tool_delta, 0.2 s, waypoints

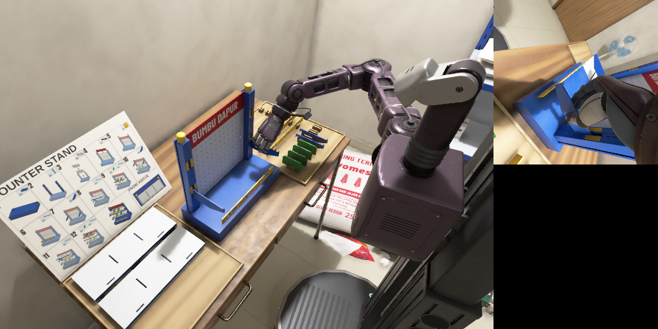R 65 736 792, -28 95 13, -43 0 -90, 14, tips 13 25 104, 18 53 105, 4 52 105, -11 51 102, -23 54 91. Base. Camera 873, 0 72 70, 100 0 0

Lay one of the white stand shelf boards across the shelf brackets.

R500500500500500500499t500500500i500499500m500500500r500502500l500501500 B500500500
